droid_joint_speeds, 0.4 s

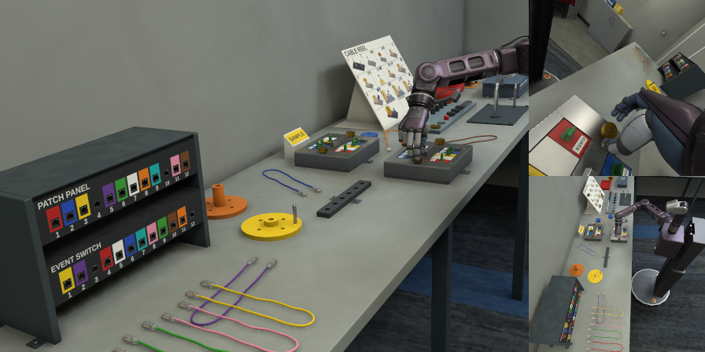R joints 86 50 -95 93 121 -64 -67, 466 -128 69, -1 1 -100, -19 98 1, 37, tips 13 14 105, 20 65 106, 6 64 106, -8 34 56, -18 33 50. Torso joints 642. Base. Camera -289 1180 529, 67 -67 -32, -72 -69 -8

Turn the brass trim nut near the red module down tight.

[-0.05, -0.01, 0.00, -0.01, -0.03, 0.04, -0.02, 0.70, 0.000, 0.008, 0.000, 0.000, -0.018, 0.000, 0.000, -0.016, 0.000, 0.000, 0.000, 0.000, 0.000, 0.000, 0.000, 0.000, 0.000, 0.000, 0.000]
